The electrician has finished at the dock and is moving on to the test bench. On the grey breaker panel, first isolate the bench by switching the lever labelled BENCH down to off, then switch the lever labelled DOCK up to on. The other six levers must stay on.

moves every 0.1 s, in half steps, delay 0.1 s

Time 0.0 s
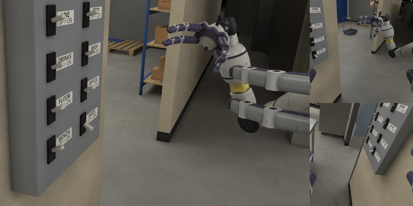C519 R543561590451520415415468542202t529383735i529616735m471616735r471384735e636650657 L568540403480511597598494521202t529617735i529383734m471383734r471617734e630637298

hold
Rt500512505i500494503m500494503r500506503
Rt500558516i500470511m500470511r500530511
Rt500609511i500435516m500435516r500565516
Rt500642484i500421512m500421512r500579512
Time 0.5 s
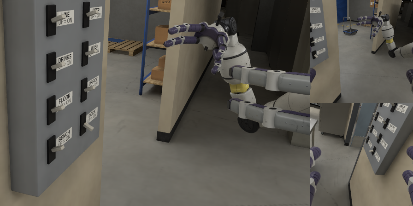C519 R543561590451520415415468542182t529401742i529609738m471609738r471391738e636650657 L568540403480511597598494521202t529617735i529383734m471383734r471617734e630637298

Rt500621462i500428504m500428504r500572504
Rt500569467i500457499m500457499r500543499
Rt500531480i500486499m500489500r500511500
Rt498527481i500473496m500498499r500502499
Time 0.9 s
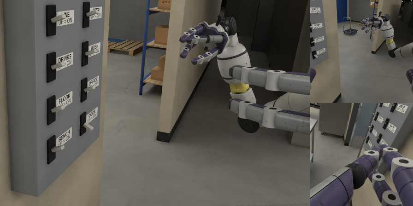C519 R543561590451520415415468542000t529533732i529550752m471522750r471478750e636650657 L568540403480511597598494521202t529617735i529383734m471383734r471617734e630637298

Rt491508492i500455482m500492487r500508487
Rt481484501i500458458m500487459r500513459
Rt475465504i500469431m500496433r500504433
Rt477469503i500476432m500505438r500495438
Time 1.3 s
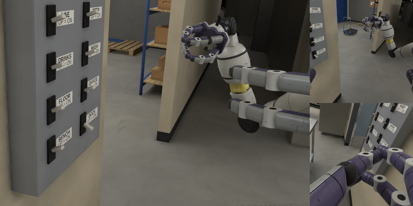C519 R543561590451520415415468542000t524532730i529544745m471511736r471489736e636650657 L568540403480511597598494521202t529617735i529383734m471383734r471617734e630637298

Rt491481501i500488454m500504466r500496466
Rt496492499i500506491m500505486r500495486
Rt498496500i500503495m500504496r500496496
Rt499498500i500502497m500503496r500497496
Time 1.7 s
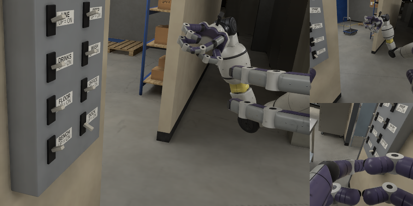C519 R543561590451520415415468542000t501499733i529518678m471516676r471484676e636650657 L568540403480511597598494521202t529617735i529383734m471383734r471617734e630637298

R493504484499504498500t499501500i500500496
R480508461499512494500i500499498
R466514434500522489500t500501501
R458518418501528487500e494494501
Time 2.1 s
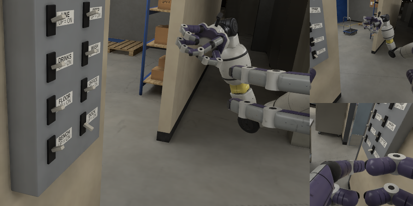C519 R540562585447521418417472547000t500498734i529519674m471518673r471482673e636650657 L568540404480512597598494521202t529617735i529383734m471383734r471617734e629637298

R454520409500530485500e482488499
R454518409499530487500t500501500i500499500e472482495
R453520405499530487500e457480488
R454518407497530488500t500501500e441478476
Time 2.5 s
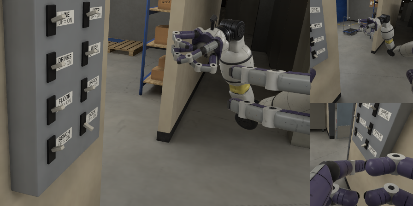C519 R528567566433530432426481564000t500500734i529519674m471518673r471482673e631646658 L568540404480512597598494521202t529617735i529383734m471383734r471617734e629637298

R454520407497528488500e427478460
R454520407500526489500e416478446
R451518406500526489500e407478430
R450518404500524489500e405478416
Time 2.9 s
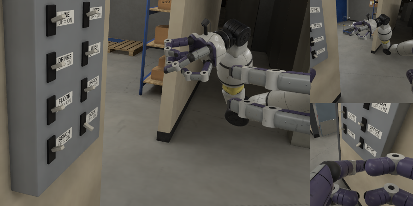C519 R517572546423537447440488579000t500500734i529518674m471518673r471482673e615640650 L568540404480512597598494520202t529617735i529383734m471383734r471617734e629637298

R450520404500524489500
R451520406500524489500
R450520404500522489500
R447520403500522489500
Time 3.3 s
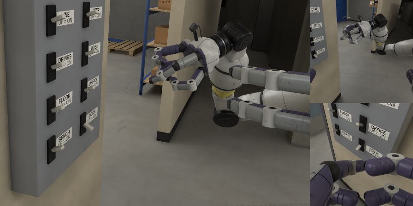C519 R505576526419543461455494589000t500500734i529518674m471518673r471482673e595635630 L568540404480512597598494520202t529617735i529383734m471383734r471617734e629637298

R448520405500522489500e434470392
R448518405500522489500e441468393
R448518405500520491500e450470393
R449520407501518493500e459474395
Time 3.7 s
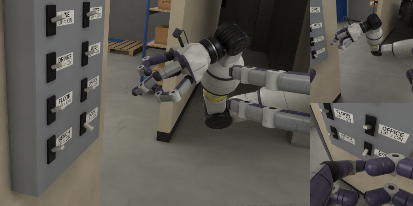C519 R493581506418551475469498595000t500500734i529518674m471518673r471482673e579628606 L568540403480512597598494521202t529617735i529383734m471383734r471617734e629637298

R448520405501516493500e466474397
R448520405499516494500e472472399
R448520405498516495500e478474402
R446522406498514496500e484474402
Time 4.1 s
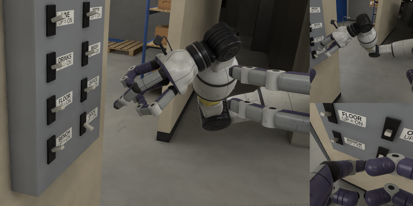C519 R481586487419557486482499598000t500500734i529518674m471518673r471482673e571621583 L568540404480512597598494521202t529617735i529383734m471383734r471617734e629637298

R447520408499512498500e489474408
R447520408499510498500e493472411
R448522409499508498500e497474416
R452520412498506501500e501476420
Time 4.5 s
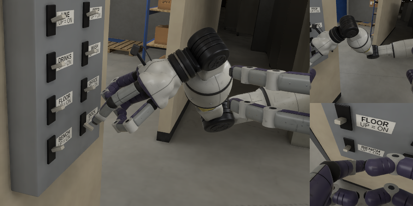C519 R469591467421561494492499600000t500500734i529518674m471518673r471482673e568614561 L568540404480512597598494521202t529617735i529383734m471383734r471617734e629637298

R460516426499504503500e504482437
R472512447e503488459
R485506472497498503500
R495502489
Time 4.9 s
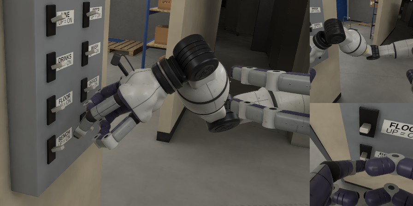C519 R461594453422563498496498600000t500500734i529518674m471518673r471482673e568607545 L568540403480512597598494521202t529617735i529383734m471383734r471617734e629637298

hold
hold
R496502500
R480506505
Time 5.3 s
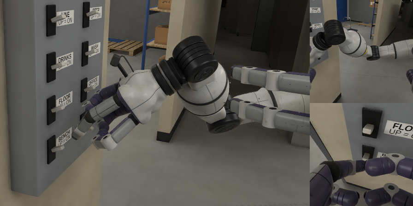C519 R460594453421562496495500600000t500500734i529518674m471518673r471482673e568607545 L568540403480511597598494521202t529617735i529383734m471383734r471617734e630637298

R465510509
R457516511
R460520509498500501500
R475522507
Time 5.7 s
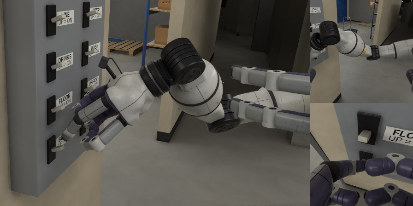C519 R453597455422562497495500600000t500500734i529518674m471518673r471482673e568607545 L568540403480512597598494521202t529617735i529383734m471383734r471617734e630637298

R490526502
R498528501e502518514
R500530500
R500534500
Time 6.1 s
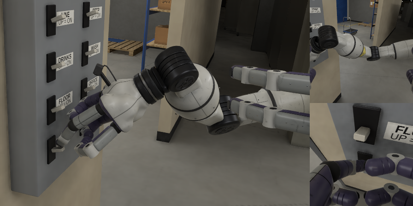C519 R450602455421561496495500600000t501501734i529518674m471518673r471482673e568609546 L568540403480511597598494521202t529617735i529383734m471383734r471617734e630637298

R500532500t499499501
R500518500
Rt499497501
hold
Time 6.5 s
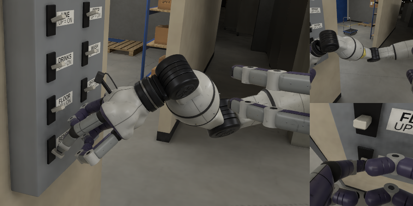C519 R451606455421561496495500600000t501502734i529518674m471518673r471482673e569613547 L568540403480511597598495521202t529617735i529383734m471383734r471617734e630637298

hold
R523504498t499496501
R548502500
R553508529t500499501e505532540
R542520564501502502500t500501500e505540566
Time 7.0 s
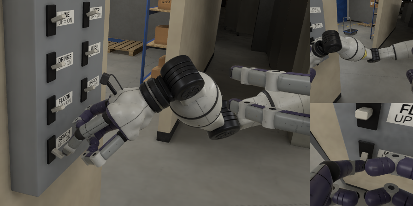C519 R456607455421561496495501600000t500498735i529518674m471518673r471482673e570616548 L568540403480511597598494521202t529617735i529383734m471383734r471617734e630637298

R530534590e510550581
R524540597t500502499e515552587
R522538593502500499500e518548584
R521538596t500501500e521544585
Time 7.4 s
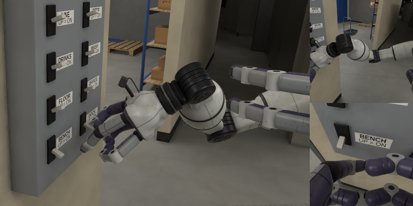C519 R463611469420559496495500600000t500499735i529518674m471518673r471482673e572627565 L568540403480511597598494521202t529617735i529383734m471383734r471617734e630637298

R514534590502502499500e522536578
R505528583e520526568
R491518568501502497500e513514549
R477510556e506502537
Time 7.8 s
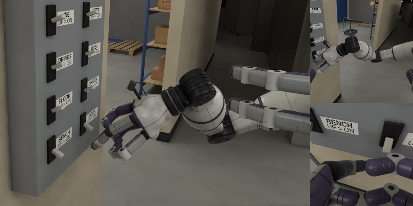C519 R468619491419558495494500600000t500500735i529518674m471518673r471482673e578636584 L568540403480511597598494521202t529617735i529383734m471383734r471617734e630637298

R471502542e500492524
R475500531e498492516
R486498517
hold
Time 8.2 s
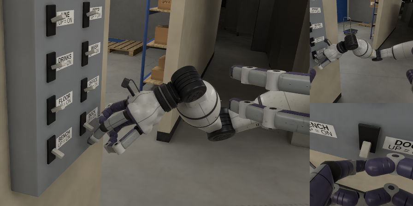C519 R462621501419559496495500600000t500500735i529518674m471518673r471482673e579636590 L568540403480511597598494521202t529617735i529383734m471383734r471617734e630637298

hold
hold
R500488500
R500478500
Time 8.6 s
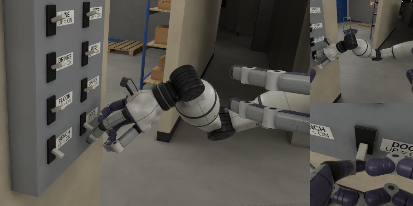C519 R462621501419559496495500600000t500500735i529518674m471518673r471482673e578635590 L568540403480511597598494521202t529617735i529383734m471383734r471617734e629637298

R502474499
R502476499
R502474499
R500474500t501500500
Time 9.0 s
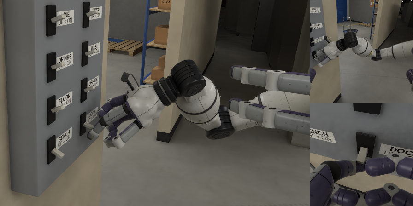C519 R463616501419559496495500600000t499500735i529518674m471518673r471482673e577633589 L568540403480511597598494521202t529617735i529383734m471383734r471617734e629637298

R496476502
R496478502t502500500e492482501
hold
hold
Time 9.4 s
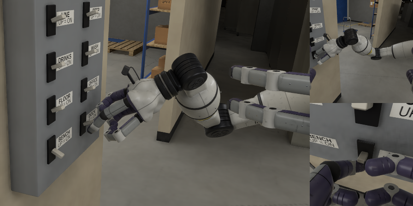C519 R462611501420559496495500600000t499499735i529518674m471518673r471482673e576630588 L568540403480511597598494521202t529617735i529383734m471383734r471617734e629637298

R500492500
Rt502502499
R504492498
R524496494t502503499
R550502489t502503500
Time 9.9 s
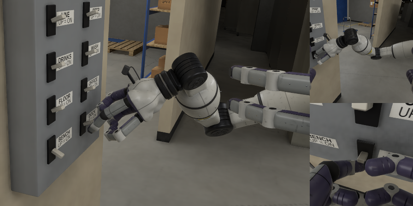C519 R463611501419559496495500600000t500499734i529518674m471518673r471482673e576630589 L568540403480511597598494521202t529617735i529383734m471383734r471617734e629637298

R573510482e512524501
R583514480t499499501e510522498
R589508478e508518490
R586504477e506514484
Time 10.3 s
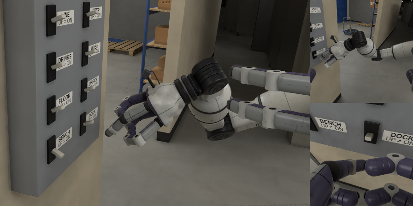C519 R480612497419558495495500600000t501501735i529518674m471518673r471482673e578635589 L568540403480511597598494521202t529617735i529383734m471383734r471617734e629637298

R564502482e502508484
R545504488e498504486
R524504494
hold
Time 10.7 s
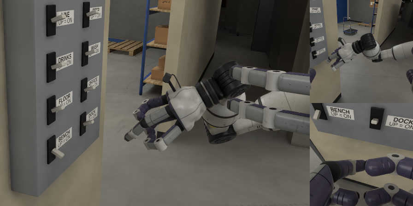C519 R492612494418558496495500600000t500500735i529518674m471518673r471482673e579638587 L568540403480511597598494521202t529617735i529383734m471383734r471617734e630637298

hold
hold
hold
hold
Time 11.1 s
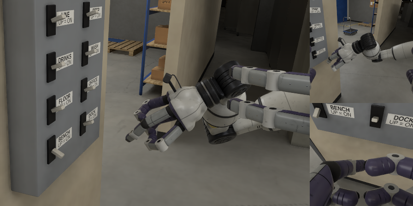C519 R493612493419559496495500600000t500500735i529518674m471518673r471482673e579638586 L568540403480511597598494521202t529617735i529383734m471383734r471617734e629637298

hold
hold
hold
hold
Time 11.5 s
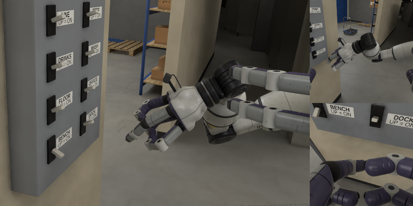C519 R493612493419559496495500600000t500500735i529518674m471518673r471482673e579638586 L568540403480511597598494521202t529617735i529383734m471383734r471617734e629637298

hold
hold
